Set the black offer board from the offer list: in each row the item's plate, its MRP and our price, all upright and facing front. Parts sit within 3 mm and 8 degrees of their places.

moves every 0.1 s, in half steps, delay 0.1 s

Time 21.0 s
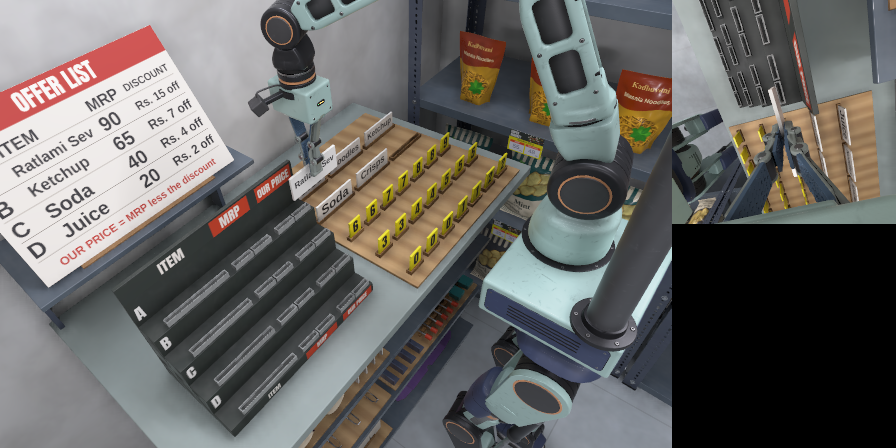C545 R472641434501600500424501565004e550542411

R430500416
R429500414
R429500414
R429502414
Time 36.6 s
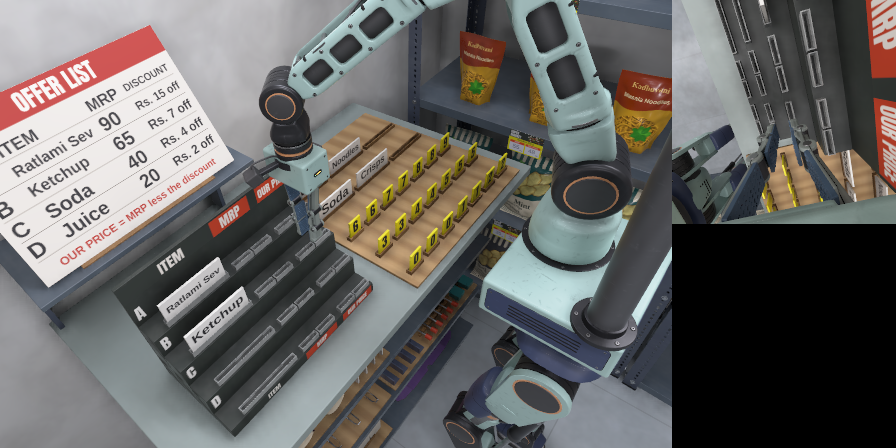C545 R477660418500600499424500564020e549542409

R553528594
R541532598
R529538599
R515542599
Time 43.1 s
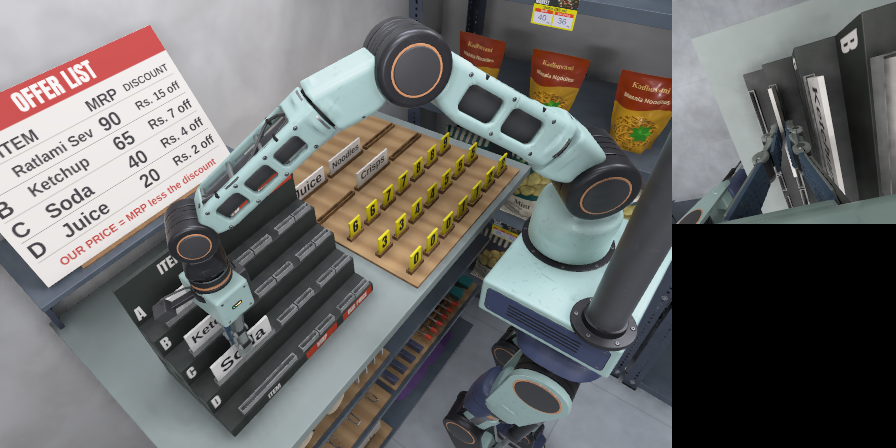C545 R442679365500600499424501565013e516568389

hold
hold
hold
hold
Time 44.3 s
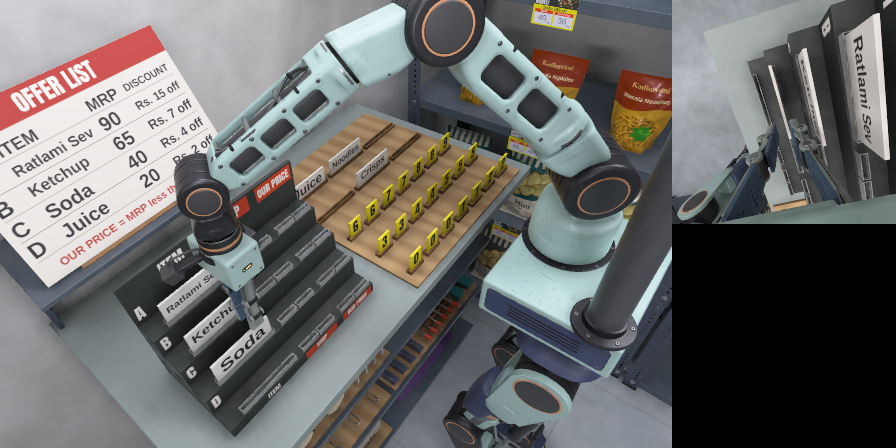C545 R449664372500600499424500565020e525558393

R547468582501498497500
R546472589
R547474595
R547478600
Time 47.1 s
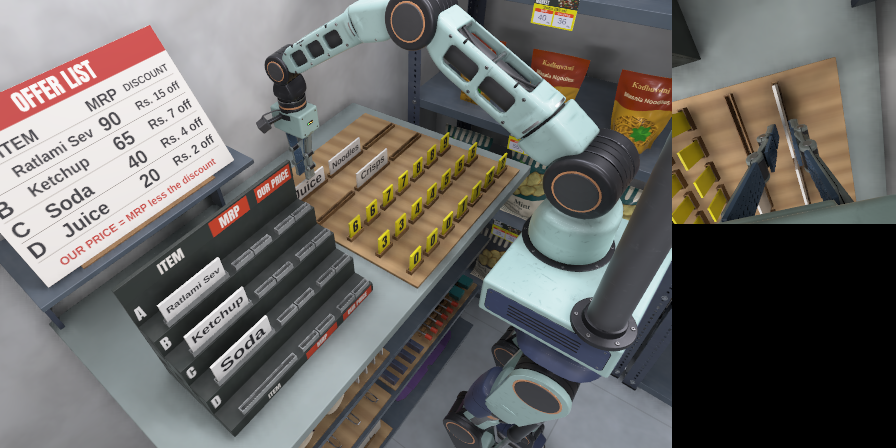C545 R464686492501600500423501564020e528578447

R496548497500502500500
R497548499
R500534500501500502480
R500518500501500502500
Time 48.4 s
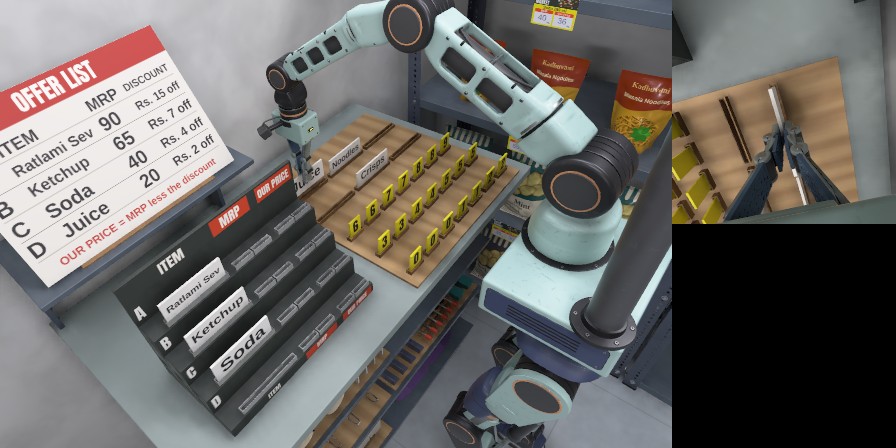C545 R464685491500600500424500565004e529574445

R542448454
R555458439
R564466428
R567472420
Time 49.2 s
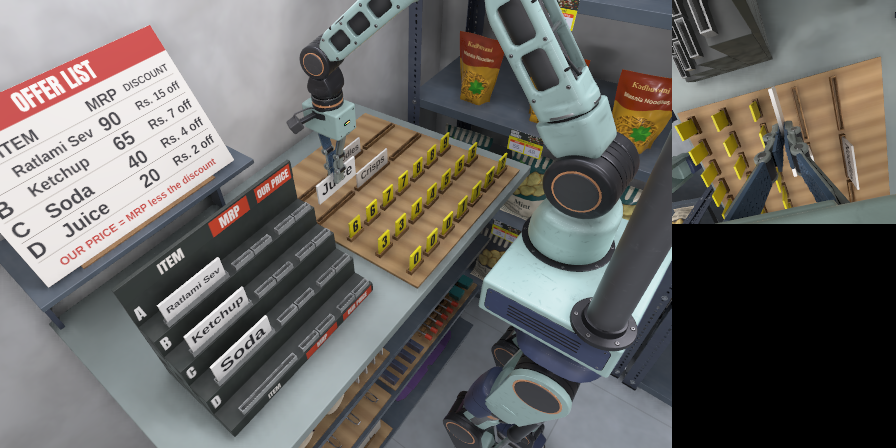C545 R489669461499600500424499565004e551545424

R547490403
R534492398
R513494397
R496496396
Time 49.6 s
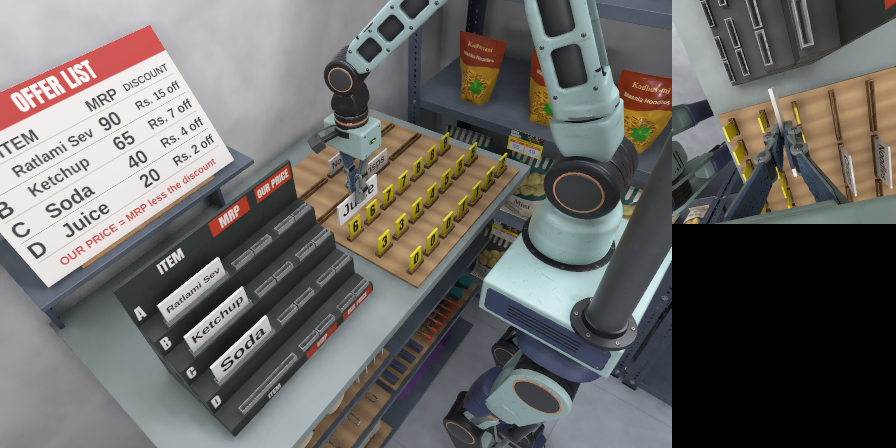C545 R498667439500600500424499565004e559539413

R478500396
R464504395
R455506400
R449510400
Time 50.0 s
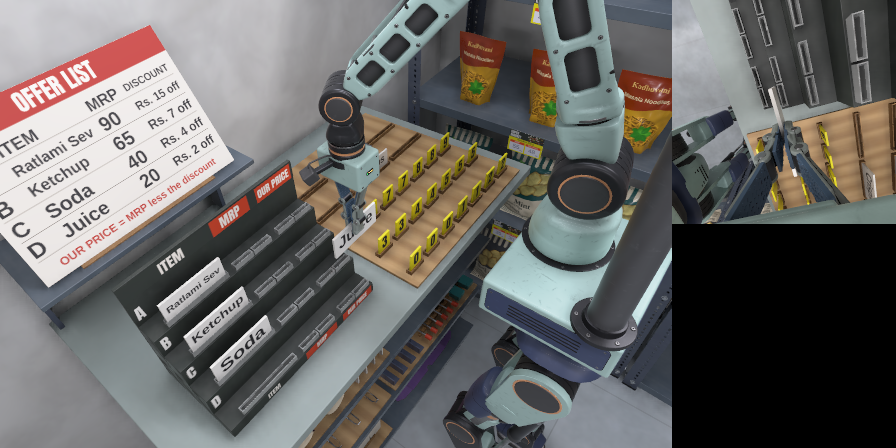C545 R493667419500600501424500565004e558538408

R445512406
R443516405
R439518407
R438518410e441530468
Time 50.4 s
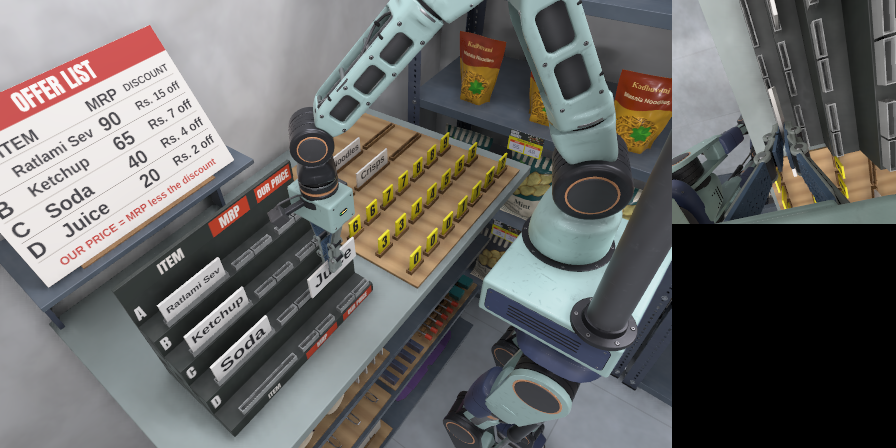C545 R480670396501600500424500565004e544544403

R438518410
R439518412
R439520416
R441520422
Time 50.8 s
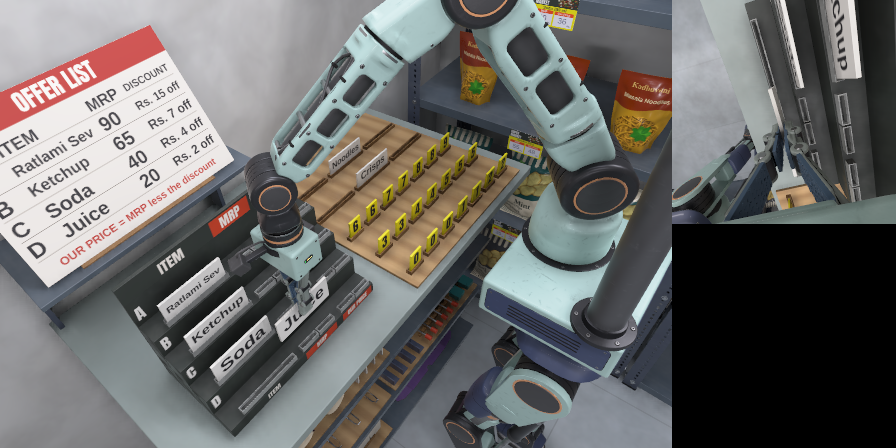C545 R466675376501600501424500565004e530552395

R446520426
R452520434498500501500
R463520449
R471518463
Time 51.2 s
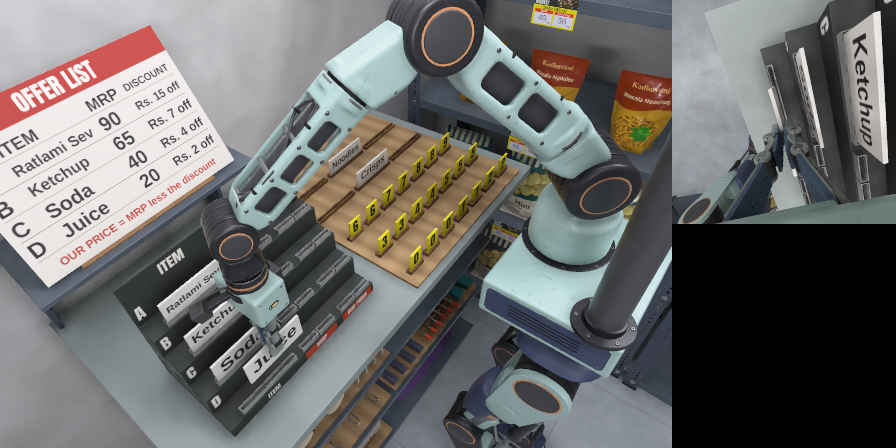C545 R455679362501600501424501565004e522560389

R484512479
hold
hold
hold
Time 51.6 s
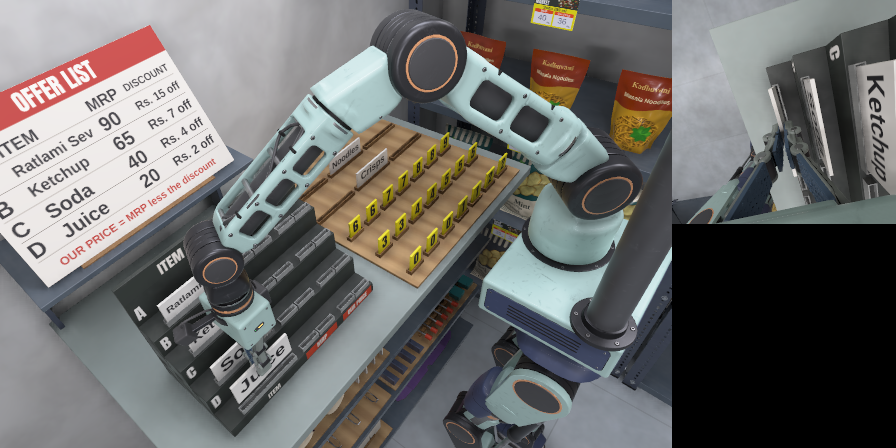C545 R451681357501600500424500565004e519564386

hold
hold
R500522500
R500542500
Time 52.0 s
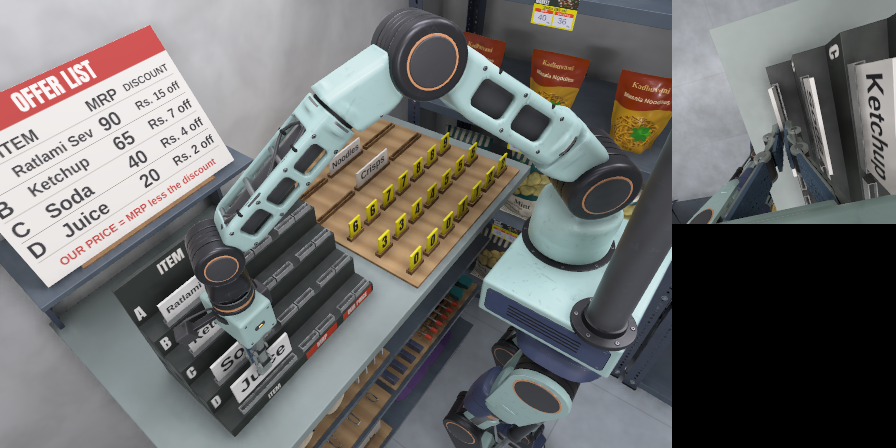C545 R451682357500600500424500565004e519564386

R501542502
R500528500
R500518500
R500510500500500500514
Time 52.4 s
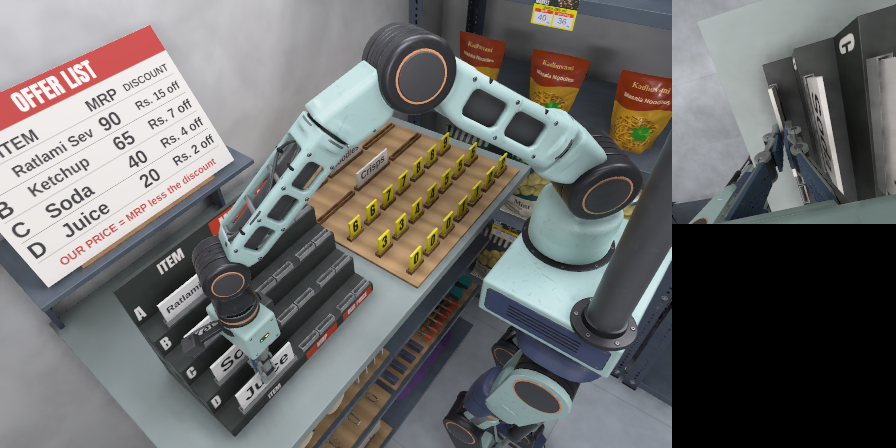C545 R451690357501600500424500565004e516568386

R500504500
hold
hold
hold
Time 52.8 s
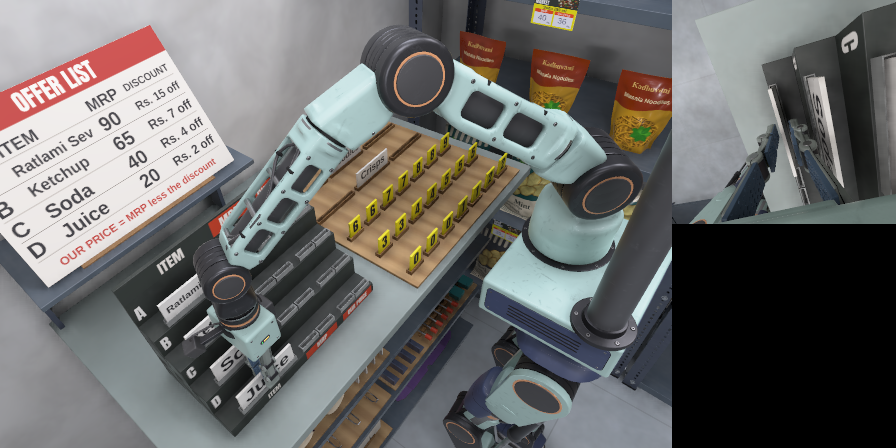C545 R451691357501600500424500565020e515569386

hold
hold
hold
hold
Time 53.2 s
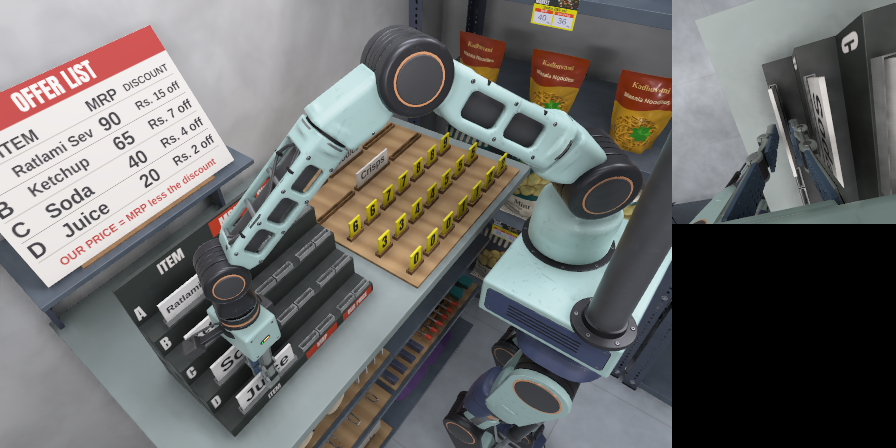C545 R451691357501600500424500565020e515569386

hold
hold
R500476500
R504452503
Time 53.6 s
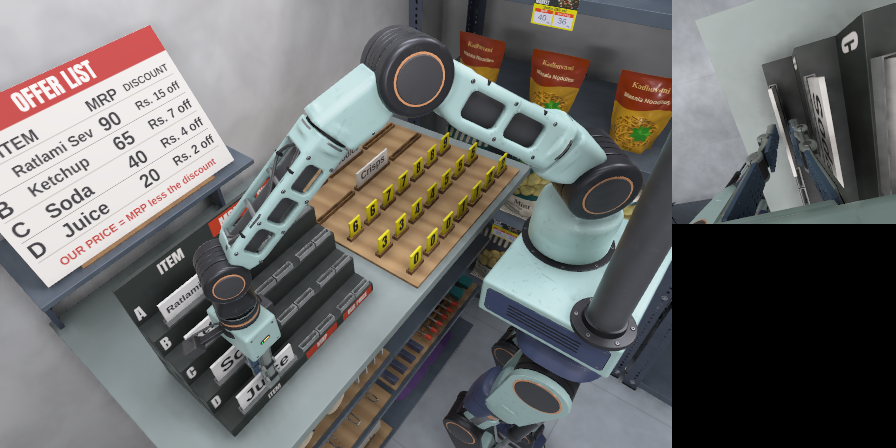C545 R451690357501600500424501565020e515569386

R519446518
R539452537
R557462560
R565474578500498500500
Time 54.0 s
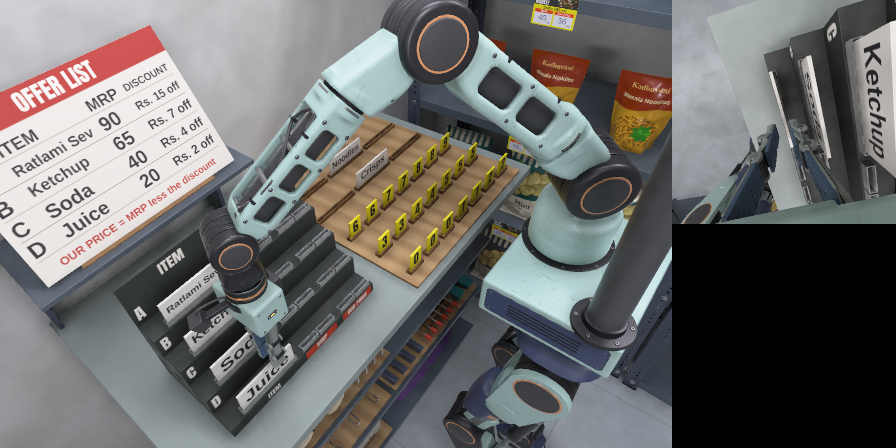C545 R459678365500600500424500565020e525557391

R563486588
R558492592
R556498595
R556500597
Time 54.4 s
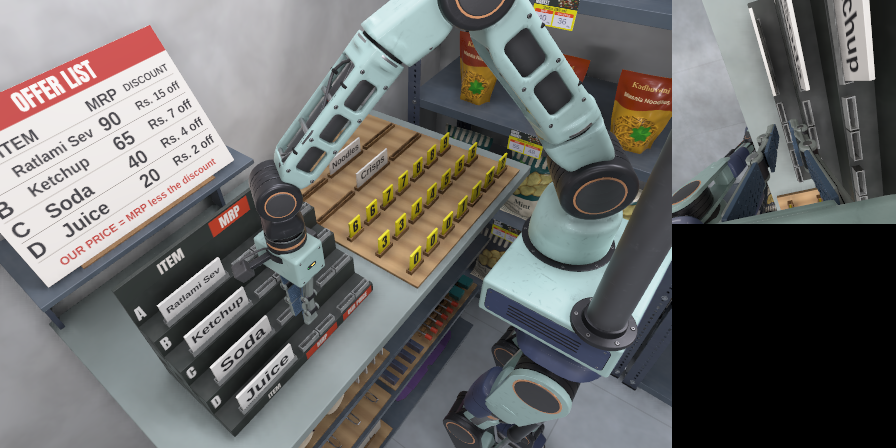C545 R473676385500600499424500565020e537548400

R555500598
R552502597
R551504595
R553504599
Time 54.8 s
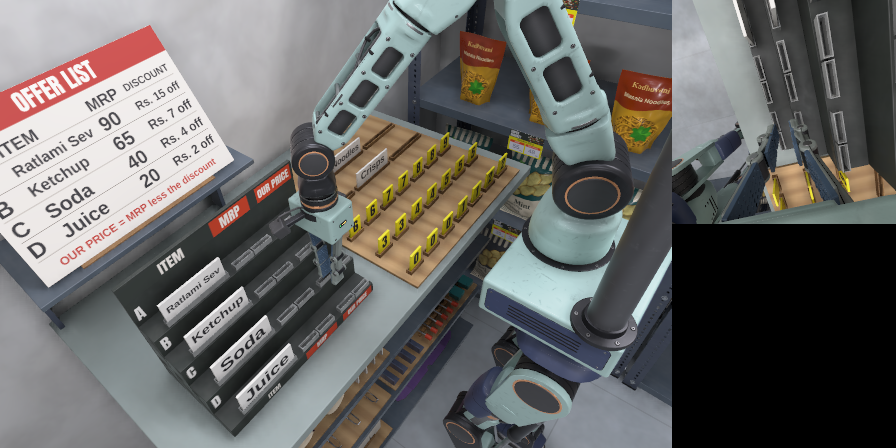C545 R485677406500600499424501565020e546543408

R552502602502500499500
R549504601
R547504600
R544504599
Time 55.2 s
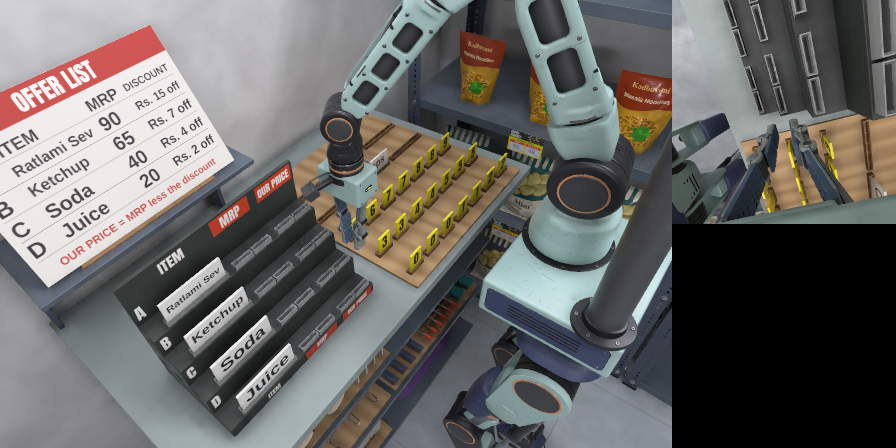C545 R496677428500600499424500565020e553542415

R546504602
R546504602e515502526
R546504602
R545506600
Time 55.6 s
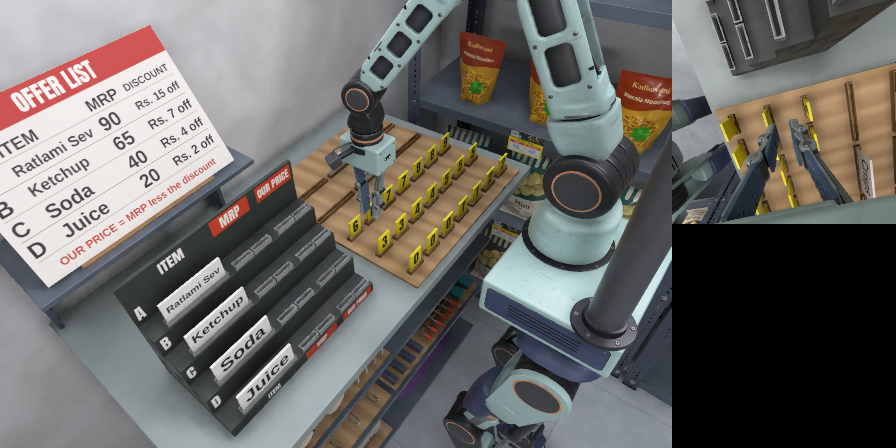C545 R505678447500600499424501565020e556542421

R544506603
R543504601
R543504601
R543504601
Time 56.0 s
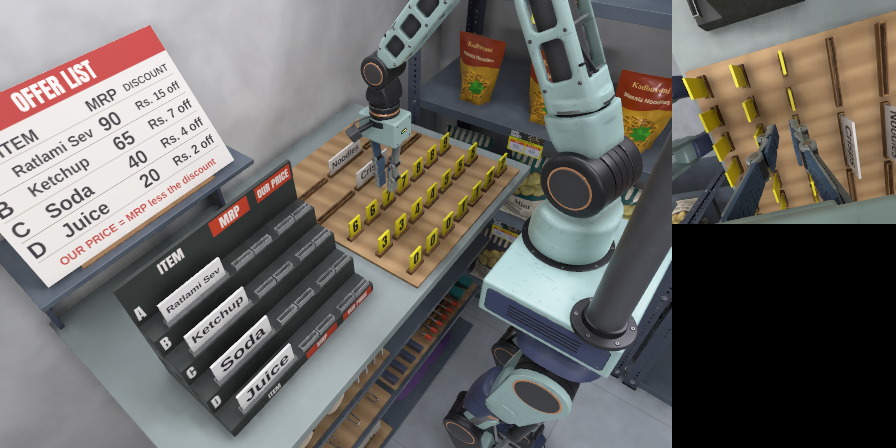C545 R515679470500600499424501565020e559544430

R544504599
R545504600
R544504603
R543504601
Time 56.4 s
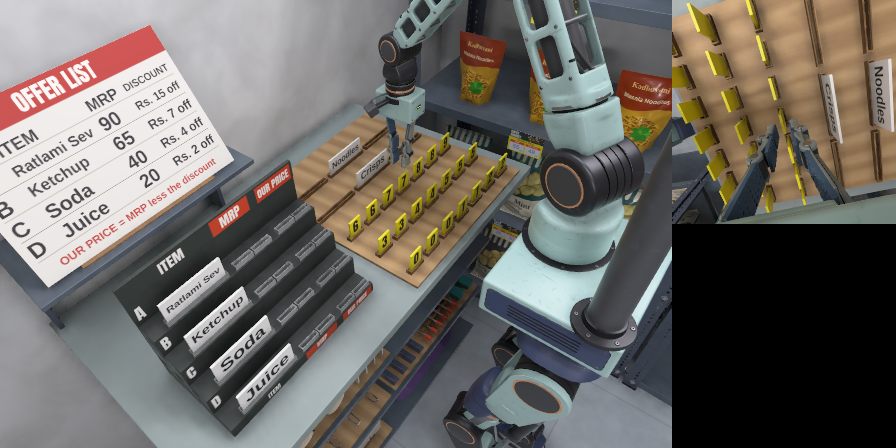C545 R526680495500600499424501564020e563550444

R543504601
R545504600
R545504600
R543504601
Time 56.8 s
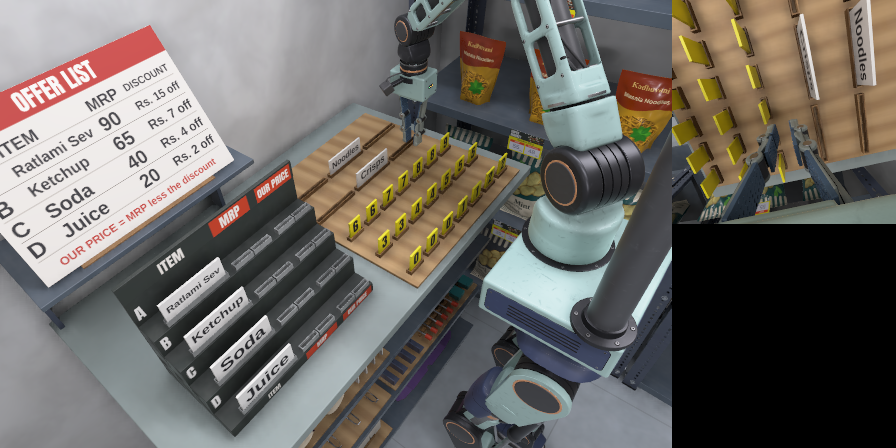C545 R536681518500600499424501564020e567558456

R543504601
R542504600
R535504581503502501500
R526504561
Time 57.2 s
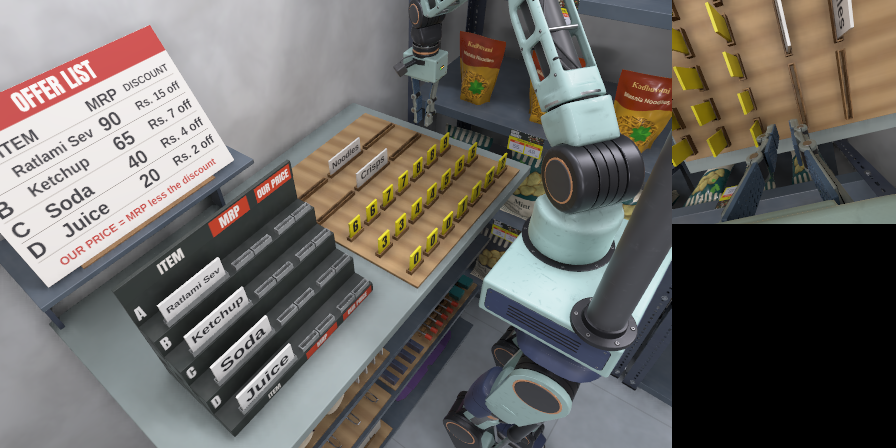C545 R545682538500600499424501565020e571569467

R513502532
hold
hold
R499498498
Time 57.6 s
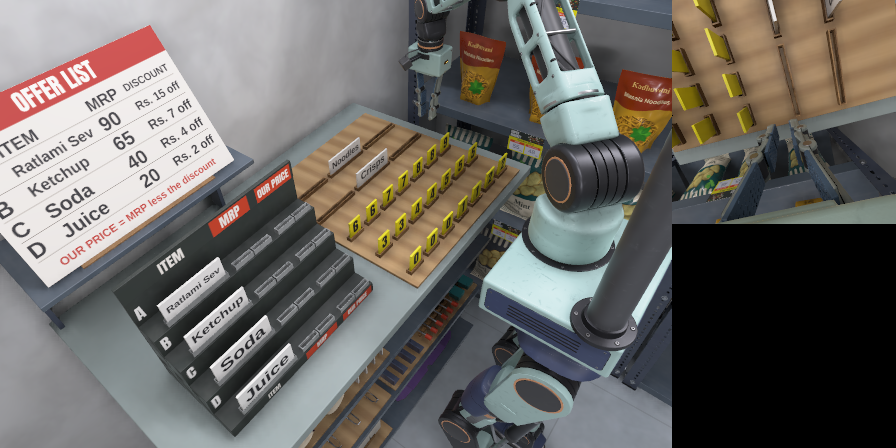C545 R547682542500600500424500565020e572572469

B499500500
R500500500 B491502500
B476506500
B464509499
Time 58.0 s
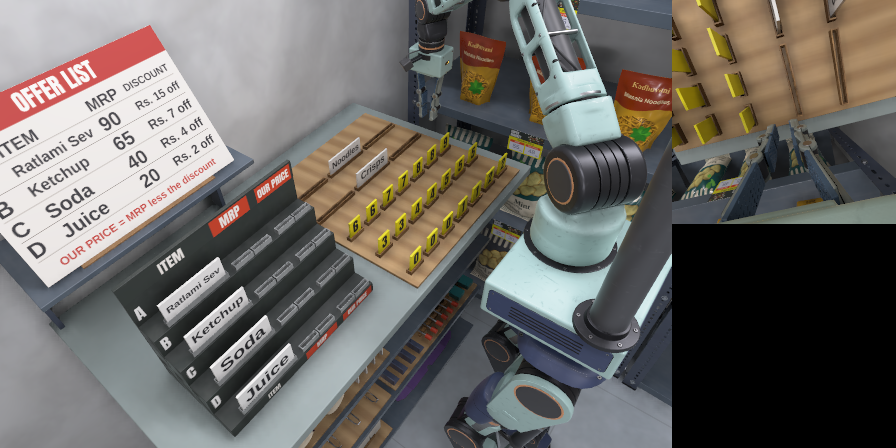C545 R550683539500600499424501565020e574572465

B461510499
B468508500
B483504500
hold
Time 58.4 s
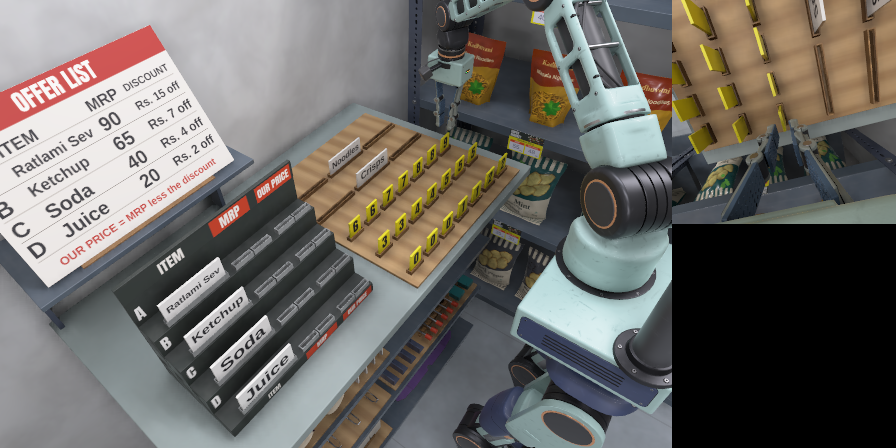C545 R558682527500600500424500565020e583571453

hold
hold
hold
hold
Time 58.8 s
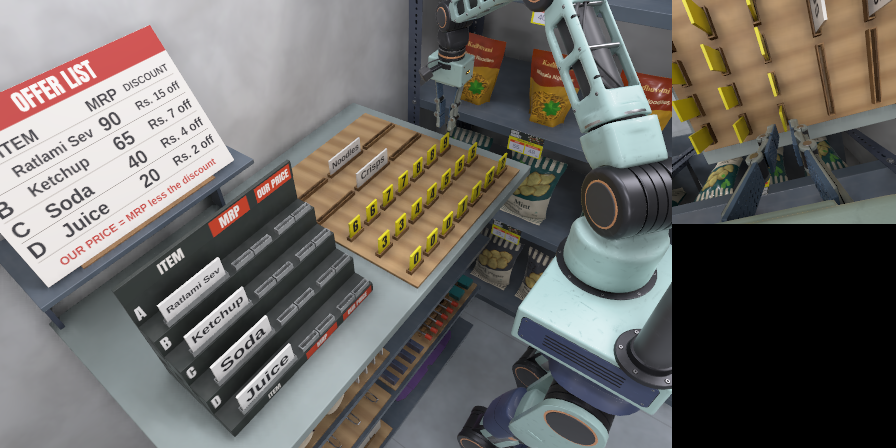C545 R558682528500600500424500565020e582571454

hold
R500520500
R501538497
R499548498
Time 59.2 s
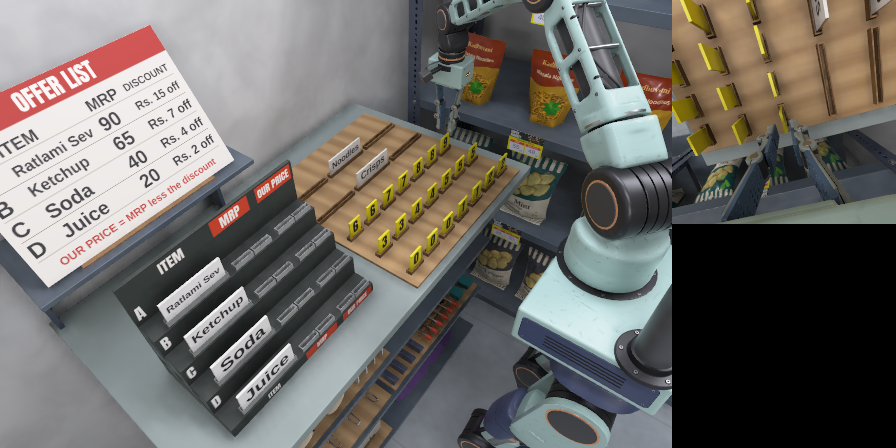C545 R558686527500600500424500565020e582573455

R499544498499500498500
R499540498
R500532500500500500480
R502518499
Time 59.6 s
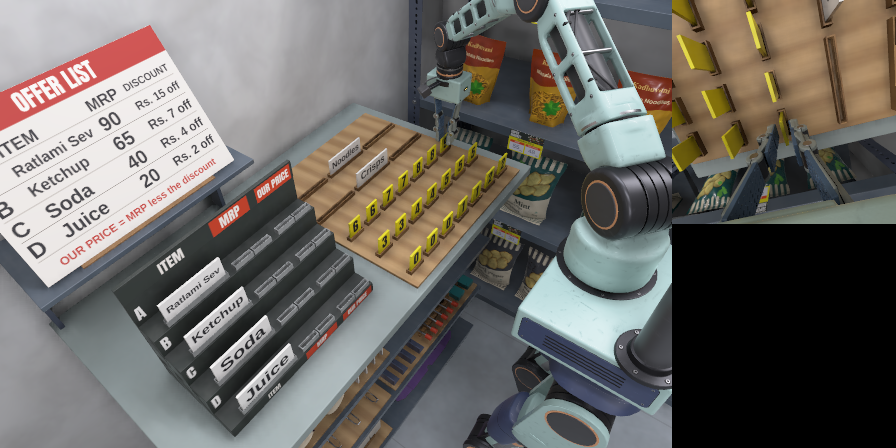C545 R558695527501600499424501565020e581578457

R502506499
hold
hold
hold
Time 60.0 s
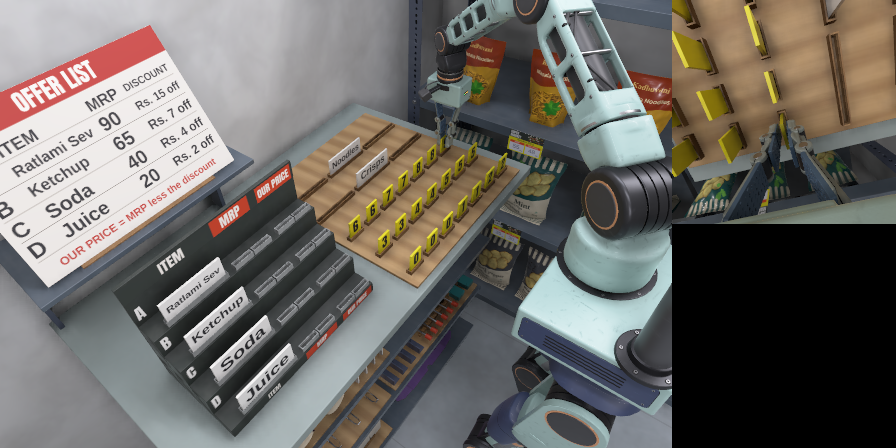C545 R558696527501600499424501565005e581578458

hold
R500500500
hold
hold
R500460500
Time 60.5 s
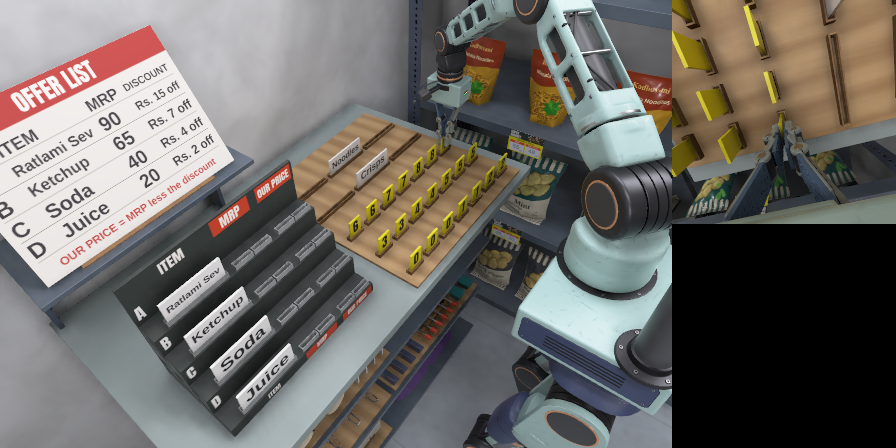C545 R558696527501600499424501565004e581578458

R499418498
R491402491
R481412478
R464424461
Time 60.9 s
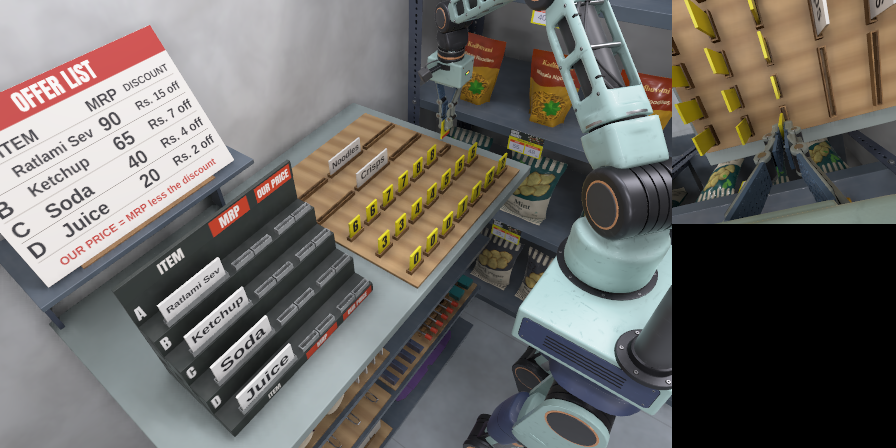C545 R556677525501600500424500565004e582568451

R452432445
R443444434
R435452427
R431460424
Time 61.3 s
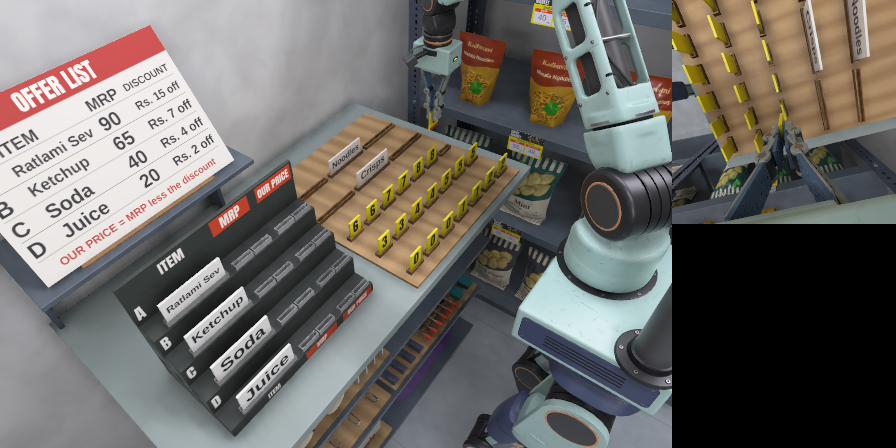C545 R544664511501600500424500565004e578557439

R430466422
R430470422
R430472422498498501500
R429474418
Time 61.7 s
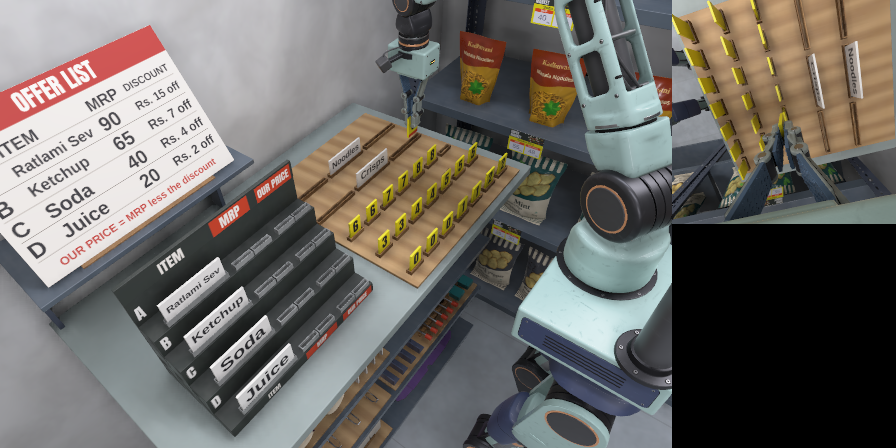C545 R530658496501600500424501565004e575551431

R431478418
R430478416
R431478418
R431480418
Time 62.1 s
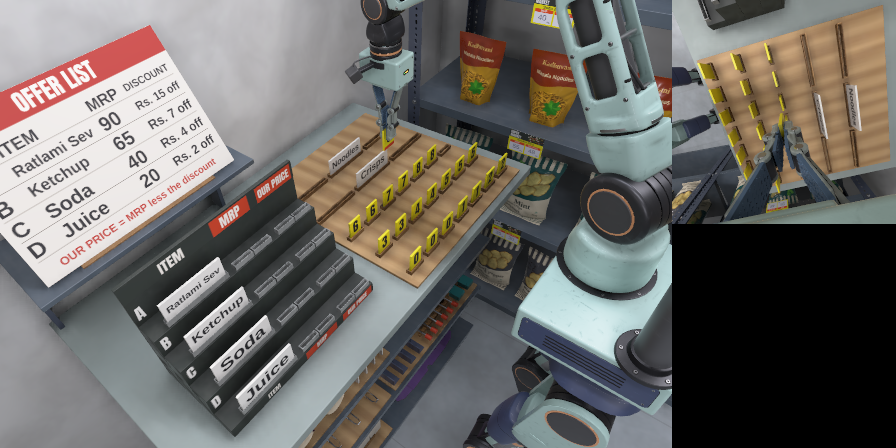C545 R512652475500600500424500565004e570546420

R430482416
R432482417
R432482415
R430482416
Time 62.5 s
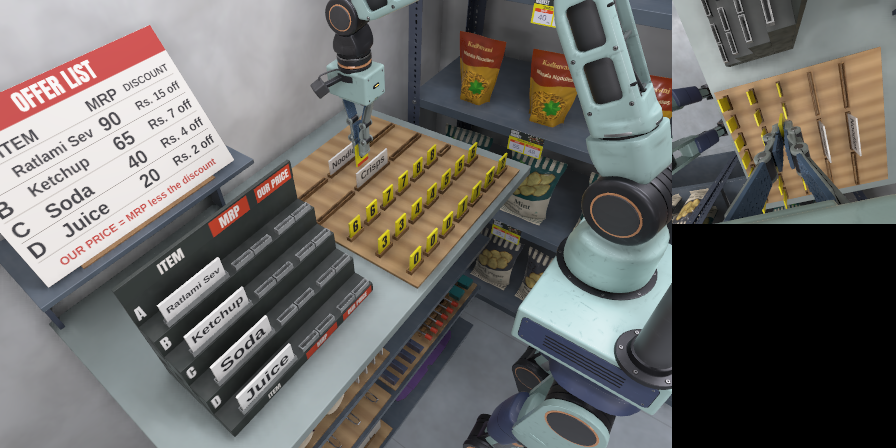C545 R497648457501600500424501565004e565545414

R431484418
R431484418
R428486417
R427488419
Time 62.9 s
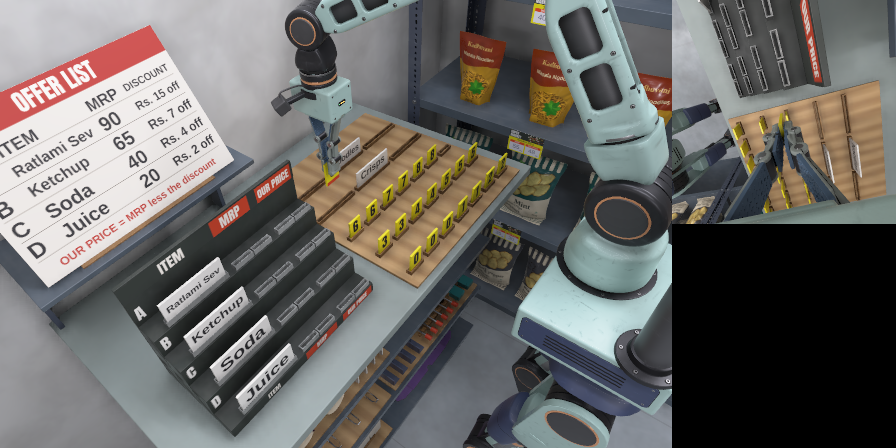C545 R483645441501600500424501565004e560546410

R427490419
R425492420
R423494421
R424496423
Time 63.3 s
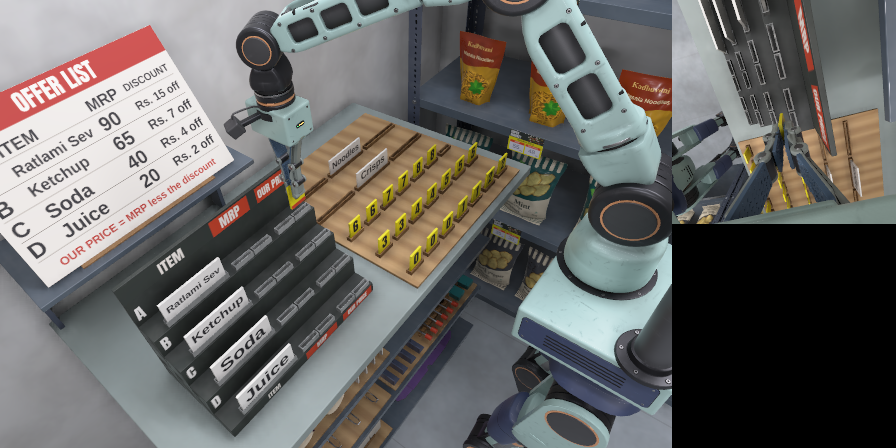C545 R464643421501600500424501565004e547552405

R422498424
R425502429
R431508437
R442514452
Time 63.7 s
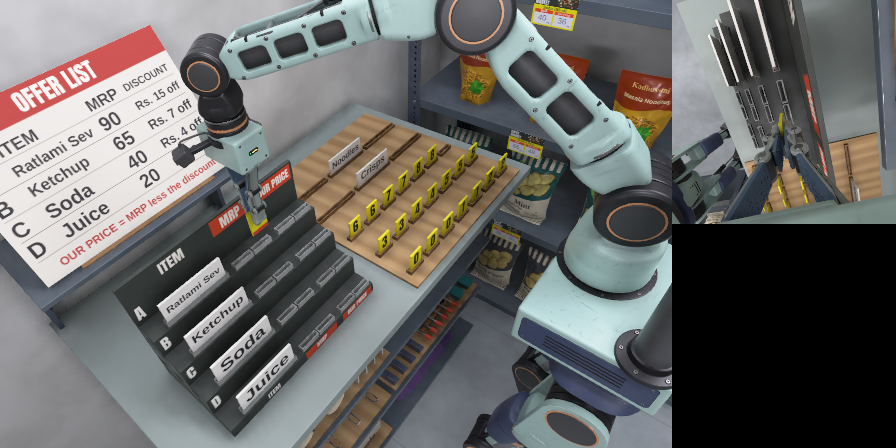C545 R449643407501600500424501564004e537559401

R455516466
R476510482
hold
R501500502
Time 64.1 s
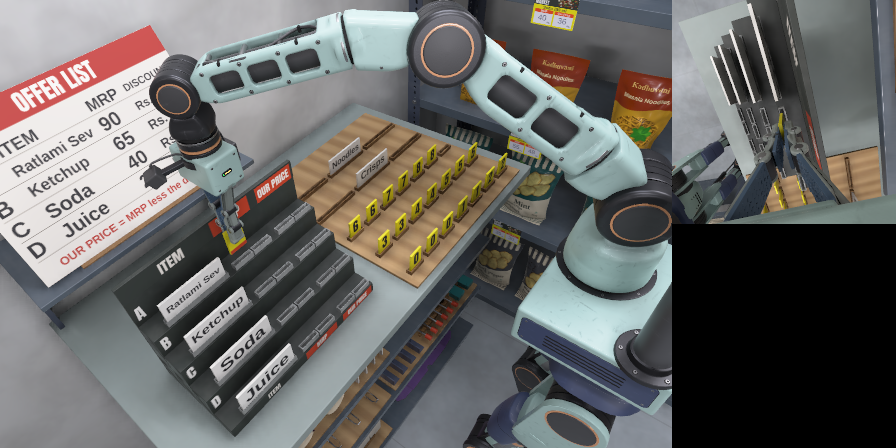C545 R441645400501600500424501565004e528567398

hold
hold
hold
R499522498
R499542498
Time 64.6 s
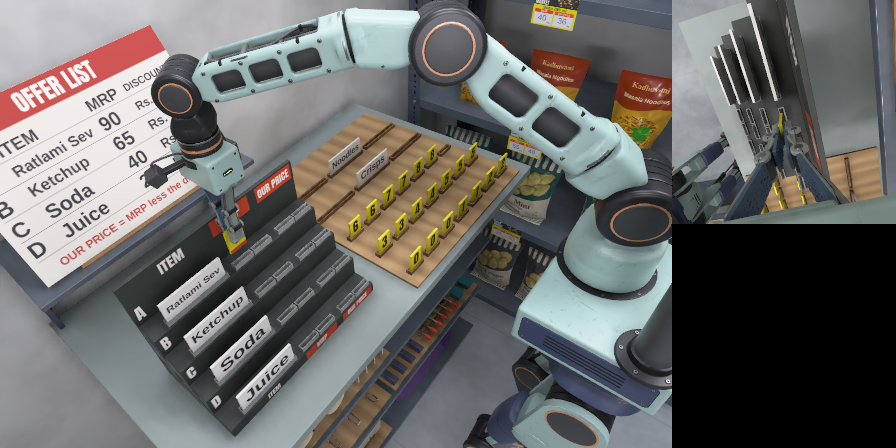C545 R441645401500600500424500564004e529567398

R499544498501502497500
R500530500
R500518500500500500500
R500510500498500501514
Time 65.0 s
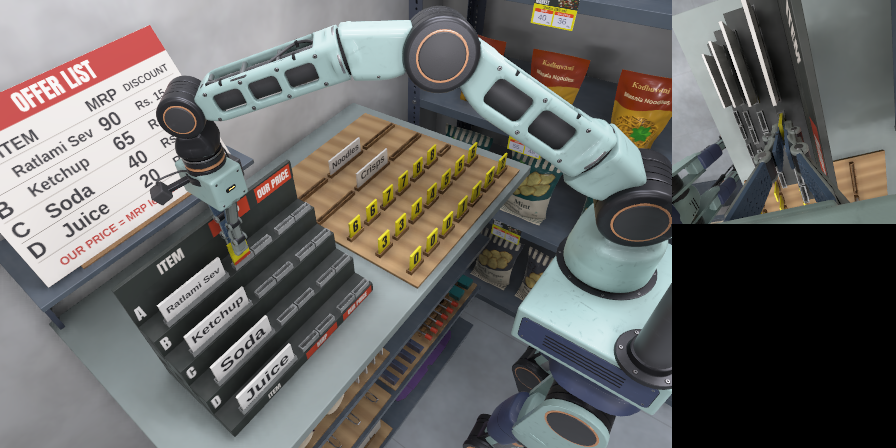C545 R441654400502600500424501565004e527569398

R500504500
R500502500
hold
hold
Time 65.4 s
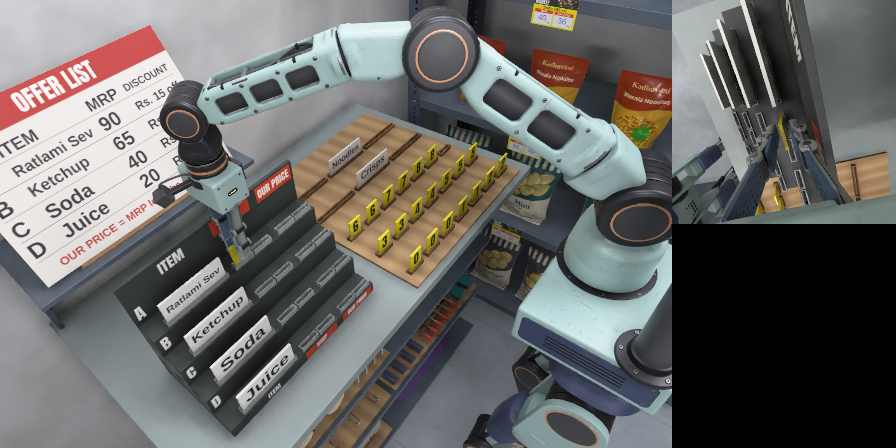C545 R441655401501600500424501565020e527569398

hold
R500476500
R503452501
R516446510
R532456521
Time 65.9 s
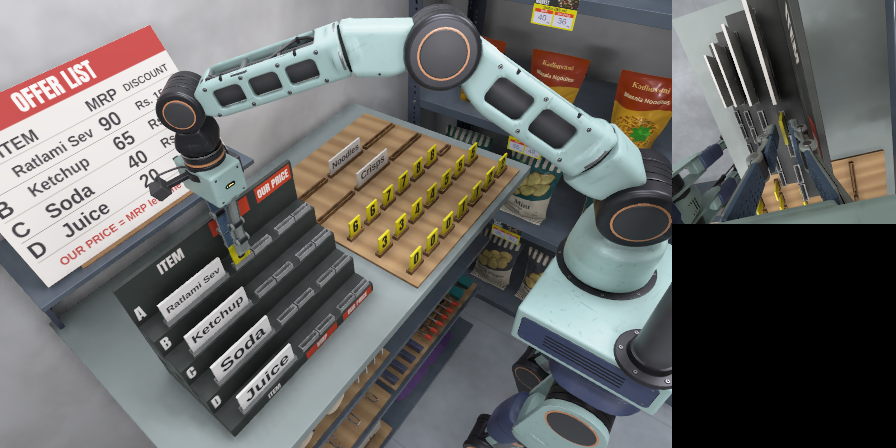C545 R442648401501600500424501565020e529566398

R547474524
R563492526
R574510525
R583524525502498499500
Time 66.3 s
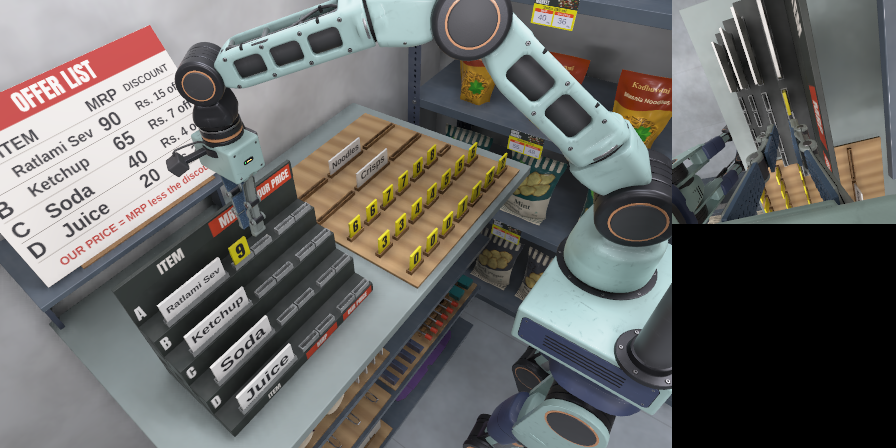C545 R453644406501600500424501565020e541555401

R590538527
R594544527
R594550527
R593554525
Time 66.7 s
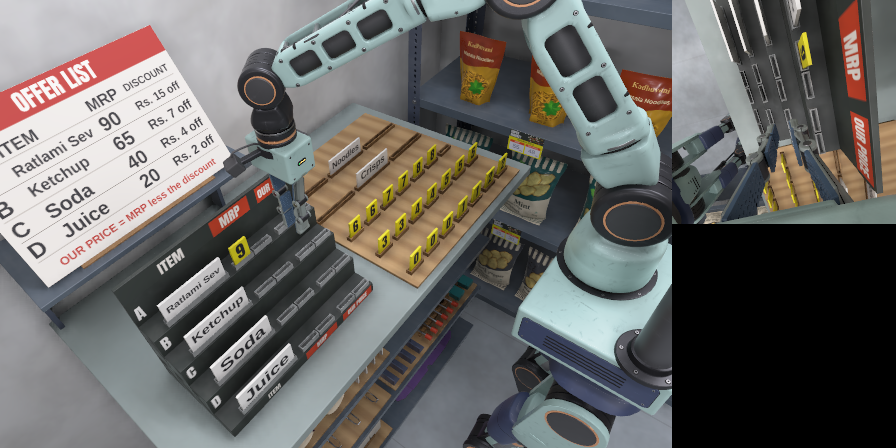C545 R474653412500600500424500565020e554546402

R591554524
R592554523
R592556523
R591556524
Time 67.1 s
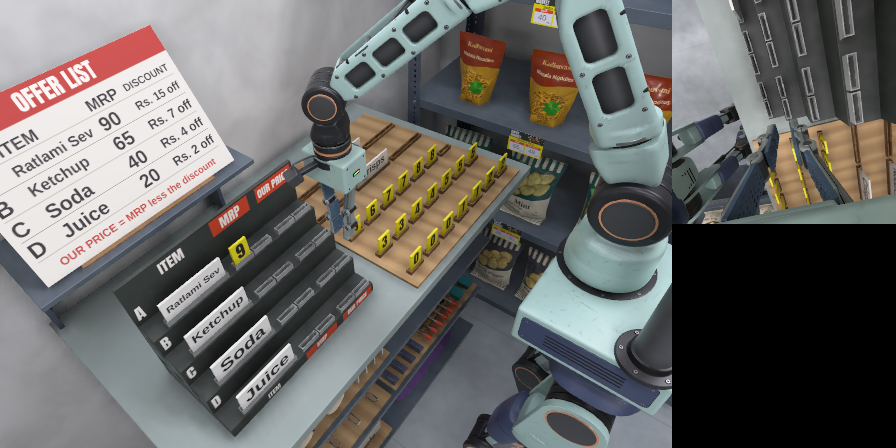C545 R494665417500600500424500565020e563542402

R588556523
R587558521500500500500
R580552520
R573548519
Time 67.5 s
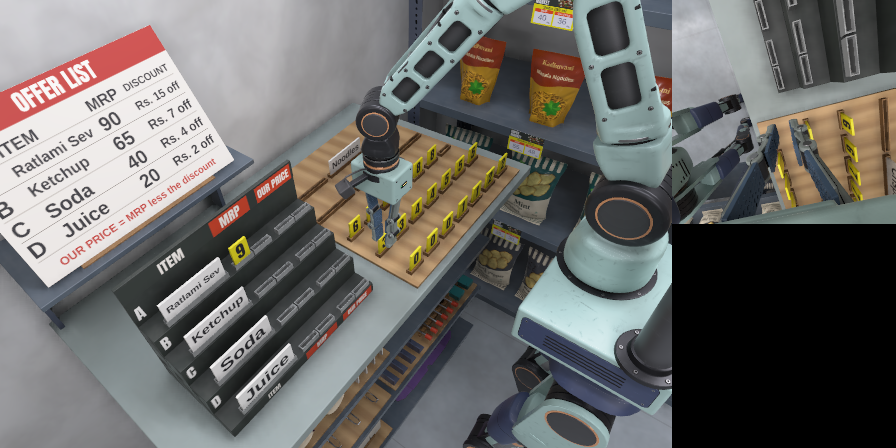C545 R514678422500600500424500565020e568541404

R559540517
R545530512
R525516506
hold
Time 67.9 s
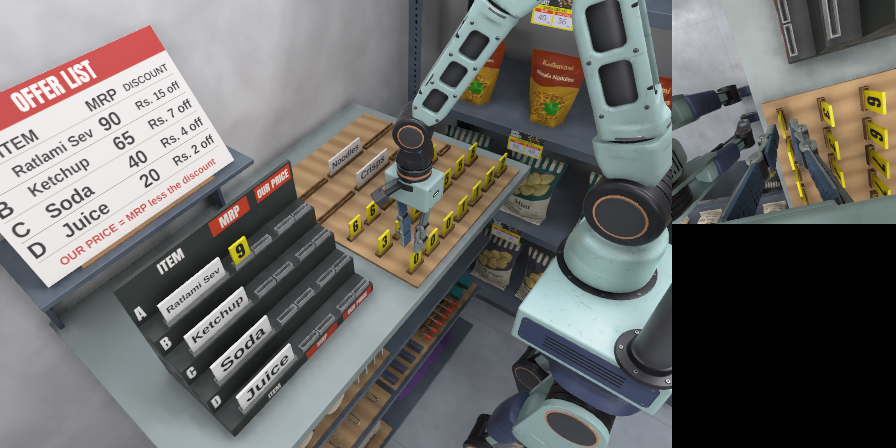C545 R526686425500600500424500565020e569541406

hold
hold
hold
hold
R500526500
